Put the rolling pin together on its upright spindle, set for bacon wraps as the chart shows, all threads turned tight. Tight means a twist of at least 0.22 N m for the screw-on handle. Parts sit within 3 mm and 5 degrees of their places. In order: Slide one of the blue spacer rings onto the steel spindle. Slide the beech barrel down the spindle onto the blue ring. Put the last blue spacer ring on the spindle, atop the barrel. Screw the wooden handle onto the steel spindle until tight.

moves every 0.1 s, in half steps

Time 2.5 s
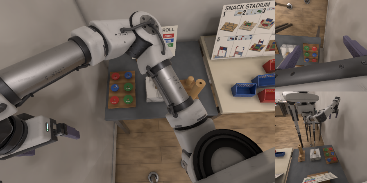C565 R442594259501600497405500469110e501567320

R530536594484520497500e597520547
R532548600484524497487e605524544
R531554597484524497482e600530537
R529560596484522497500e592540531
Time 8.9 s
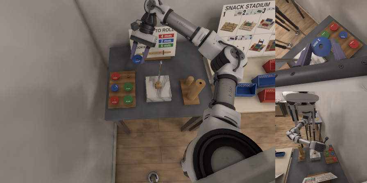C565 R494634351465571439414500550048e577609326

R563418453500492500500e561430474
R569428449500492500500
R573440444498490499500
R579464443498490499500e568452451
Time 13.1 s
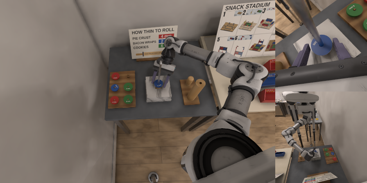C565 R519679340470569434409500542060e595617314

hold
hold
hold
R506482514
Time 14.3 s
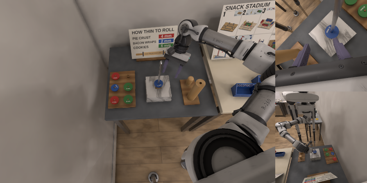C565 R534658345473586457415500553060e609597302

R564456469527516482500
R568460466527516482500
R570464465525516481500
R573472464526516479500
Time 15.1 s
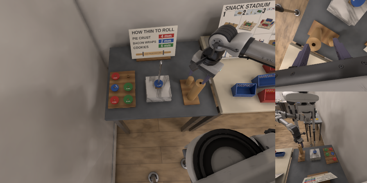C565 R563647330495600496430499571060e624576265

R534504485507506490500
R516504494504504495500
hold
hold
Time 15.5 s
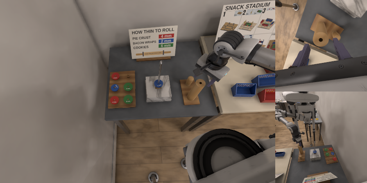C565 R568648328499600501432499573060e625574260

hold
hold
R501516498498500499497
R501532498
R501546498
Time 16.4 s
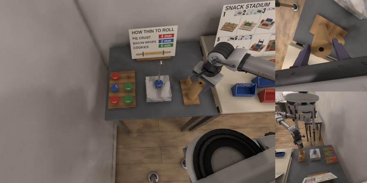C565 R567661328500600499432500573057e626580263

R500530500
hold
R500504500
hold
R500500500500498500481
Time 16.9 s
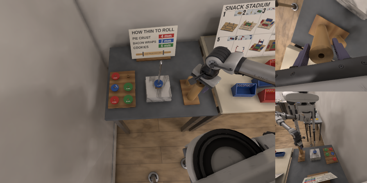C565 R567665328500600500432500573057e626582264

hold
hold
hold
hold
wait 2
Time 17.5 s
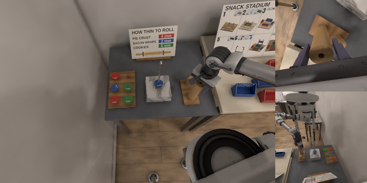C565 R567665328500600500431500573056e626582264

hold
hold
hold
R500500500500502500492
hold
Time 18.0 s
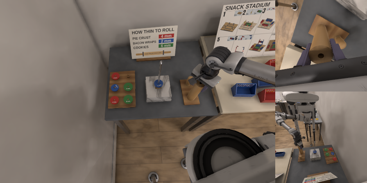C565 R567665328500600500432500573045e626582264

hold
R500482500
R500462500
R497444501500504500500
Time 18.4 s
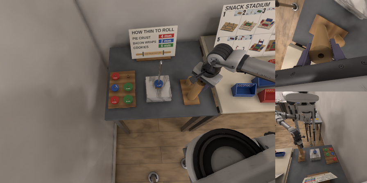C565 R567660328500600500432500574045e626580263

R491434500500512500500
R480420504500524500500
R471408506500532500500
R463404509502538501500e483466516
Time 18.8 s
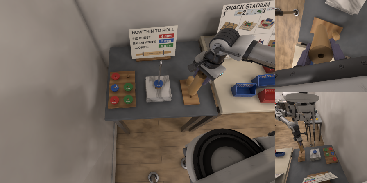C565 R563643329500600500447500585045e623572263

R459404507502538501500e486478520
R459406507500538500500e491492529
R458406509500538500500e485488535
R456408508500538500500e483488540
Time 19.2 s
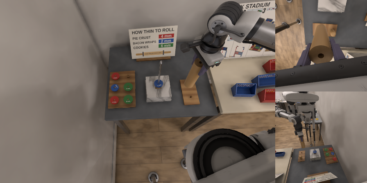C565 R555624331500600500472500596045e621568268

R454408507500538500500e478480541
R454408509500538500500e471464537
R454410509500540500500e469470541
R451410510500540500500e469482550
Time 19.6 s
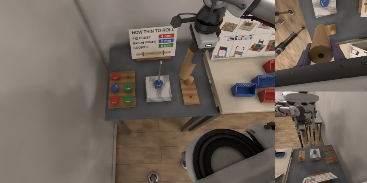C565 R545605332500600500500500600045e615563277

R447412508502538501500e468496562
R446418510502536501500e462490561
R447430508500534500500e459482553
R456456508500526500500e465486541
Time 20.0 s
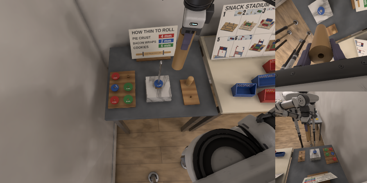C565 R535589334500600500525500597045e608560289

R468480507500516500500e477494529
R485496504e490502517
hold
R498500499
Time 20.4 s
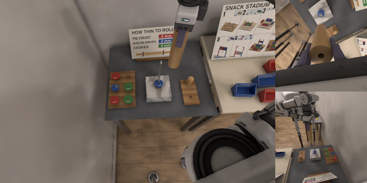C565 R532588335500600500529500596045e605560293

hold
hold
hold
R487498509
R472500517
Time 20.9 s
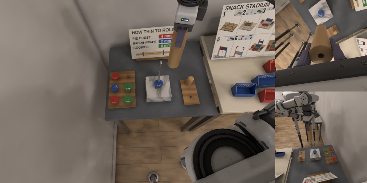C565 R531588335500600500529500596045e604559294

R457502526
R454504527
R460508523
R469512518
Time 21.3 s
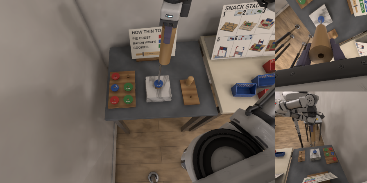C565 R522589341500600500529500596045e597557300

R483514512
R494510504
R501512498
R501514498
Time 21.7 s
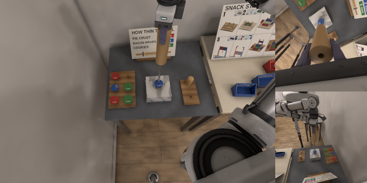C565 R520592342500600500529500596045e596558302

R500512500
hold
hold
hold
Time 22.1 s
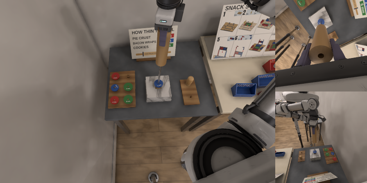C565 R520594342500600500529500596045e596559302

R500524500
R500554500
R502582501
R502598501
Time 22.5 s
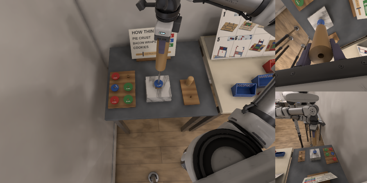C565 R520606342500600500529500596045e598563303

R503606499
R500606500
R500606500
R500602500
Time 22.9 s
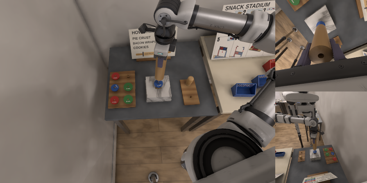C565 R520628342500600500529500596045e601573305

R503590499
R503572499
R500548500
R500528500500500500511
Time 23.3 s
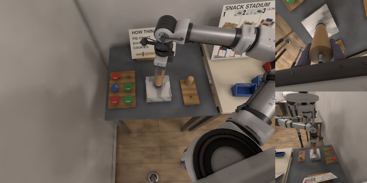C565 R520642342500600500529500596045e602580306

R500512500
hold
hold
hold
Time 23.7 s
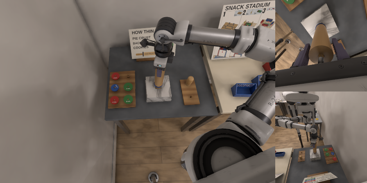C565 R520643342500600500529500596056e602581307

hold
hold
hold
R500474500
R500448500500502500500
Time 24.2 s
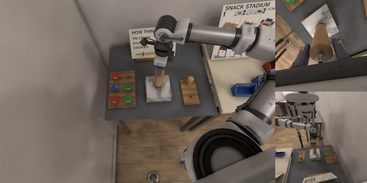C565 R520640342500600500529500596056e602580306

R497430501500510500500
R491432500500520500500
R477448502500530500500
R465470503500536500503
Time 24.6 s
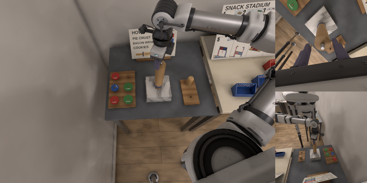C565 R517628342500600500544500590056e600573306

R456492503500540500500
R454506504500540500500
R452514503500538500500
R454518502500538500500
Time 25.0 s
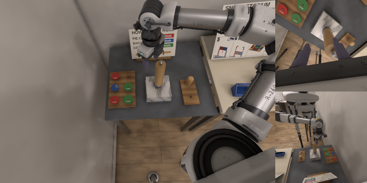C565 R508629343500600500567500574059e592569311

R456520503500540500500e466520533
R456524503502540501500e470532534
R456526503502540501500e467522531
R459526502500540500503e464506525
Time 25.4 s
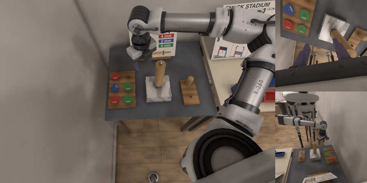C565 R499634344500600500585500552059e585572317

R459526502500538500500e463502522
R459528502502538501500e464502520
R461530503502538501500e464500518
R461530503499540502500
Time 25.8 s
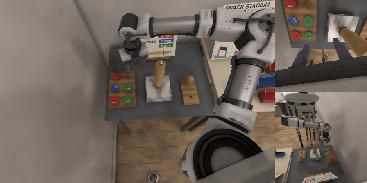C565 R490640344501600500596499527062e578573322

R462530504499540502500
R461530503500540500500
R461532503502538501500
R462532501502538501500
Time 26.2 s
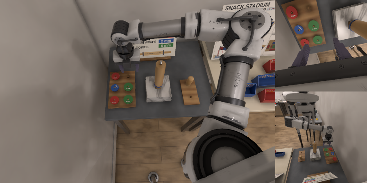C565 R482646345500600500600500499062e570574326

R465532503500538500500
R465532503500540500503
R465534503500540500500
R463534502502540501500
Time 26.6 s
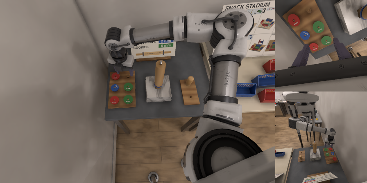C565 R475653346501600500595499470062e562575329

R463536502501538503500
R468536502499538502500
R468536502500538500500
R468536502500540500500
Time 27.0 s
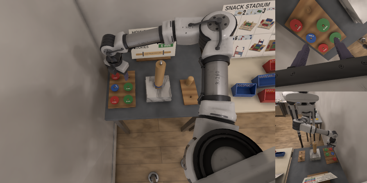C565 R468661346500600500584500445065e554579331

R468538502500540500500
R470538503500540500500
R470538503502538501500
R470538503502538501500
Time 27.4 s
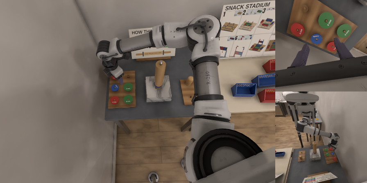C565 R461669347500600500565500424065e547582333

R472540502500538500500
R472542502500540500500
R474542503501540503500
R475542501501538503500
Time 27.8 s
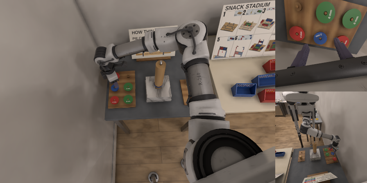C565 R456678347500600500541500409065e540587334

R479540501500536500500
R482538500500534500500
R488530503500526500500
R493520501500516500500
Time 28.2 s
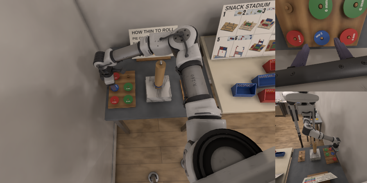C565 R453685347500600500520499402065e535591334

R496510500500508500500
hold
hold
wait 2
R499516497500500500496
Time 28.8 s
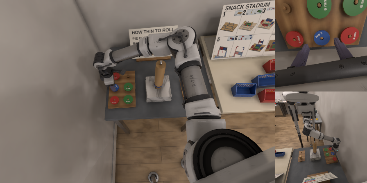C565 R452686347500600500518500402065e534592334

R499536497
R499548497
R500546500
R500536500
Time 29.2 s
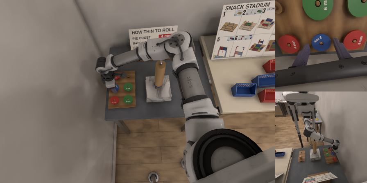C565 R452695347501600500518499402061e533597335

R500526500
hold
R500504500
hold
R500500500502500501484
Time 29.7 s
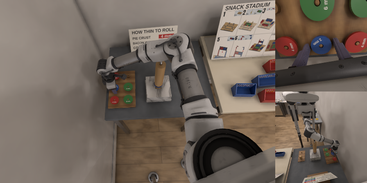C565 R452697347500600500518499402061e532599335

hold
hold
hold
hold
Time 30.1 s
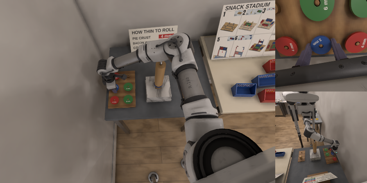C565 R452697347500600500518500402049e532599335

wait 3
R500488500
R501476498500498500500
R510458498500492500500
R520446494498484499500
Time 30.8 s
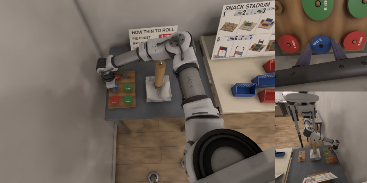C565 R453693347500600500520500402049e534596335

R538428494498474499500
R552416489498468499500
R562410488500464500500e573448491
R564412487500464500500e576448486
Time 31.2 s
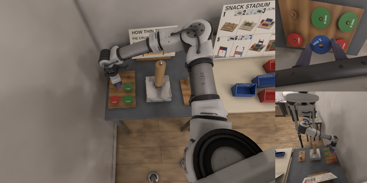C565 R462676345500600500541500409049e546585334

R566414487498464499500
R568416488499464497500
R568416488499464497500
R568416488498464499500
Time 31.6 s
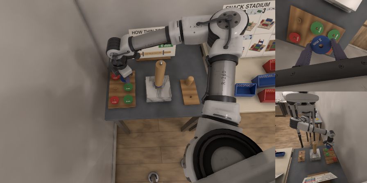C565 R476658342500600500563500422049e561574328

R569418487498464499500e580480468
R571420486498464499500e585500468
R573422486498464499500e580498463
R575422487500464500500e575484456
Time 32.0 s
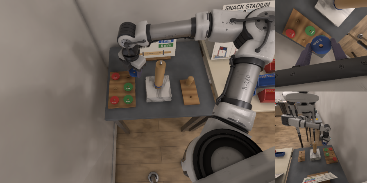C565 R491641340500600500581500441049e578571321

R578424486501464498500e571478450
R579428487499464497500e570482447
R579438485498466499500e565494447
R576448486498470499500
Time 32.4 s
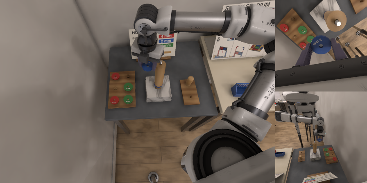C565 R507626337500600500593500463049e593568310

R561470489498478499500
R540490495498484499500
R519500498
hold
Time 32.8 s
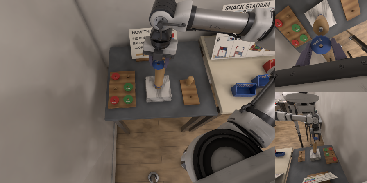C565 R516622335500600500597500475049e600569304

hold
hold
hold
R507502517
R514504531
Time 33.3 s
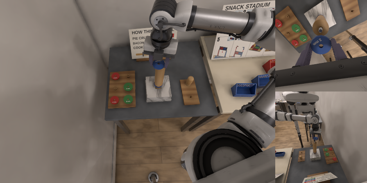C565 R517622336500600500597500475049e600569304

R518510537
R514516531
R507516517
R504512506
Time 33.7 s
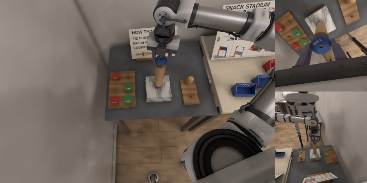C565 R520625342500600499597500475049e601571305

R502514501
R500516500
hold
R498504499
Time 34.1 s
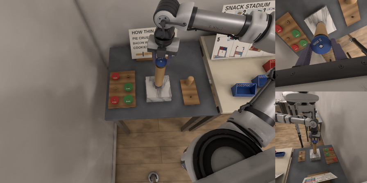C565 R520628342500600500597500475049e601572305

hold
hold
R500508500
R500516500
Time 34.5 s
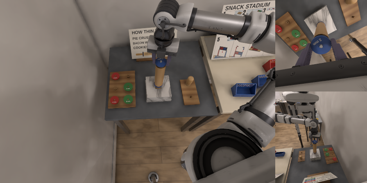C565 R520629342500600499597500475049e601572305

R502520501
R502518501502500501511
R500512500
R500506500500500500500
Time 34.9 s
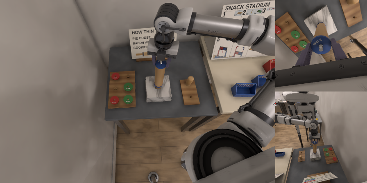C565 R520632342500600500597500475053e601574305

hold
hold
hold
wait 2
R500474500500496500500
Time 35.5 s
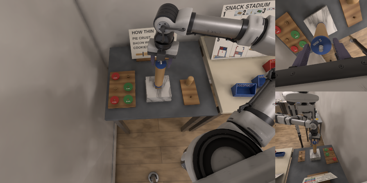C565 R520632342500600500597500475060e601574305

R504448500500492500497
R529436505500480500500
R559446511500470500500
R585480517500464500500
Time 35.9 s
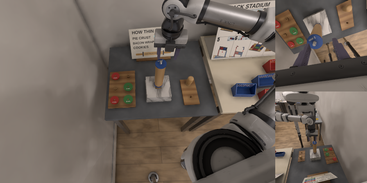C565 R528620344500600500600500491057e604571301

R598518518498462499495
R598548518498460499500e552560456
R590564517501460498497
R580578514501460498500
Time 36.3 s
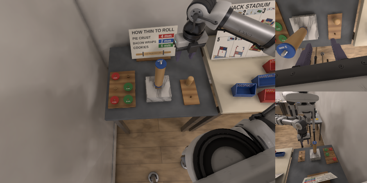C565 R547631347500600500598500519049e614582292

R574584513501460498500
R565590512500460500500
R557596510500460500500
R548600510500460500500
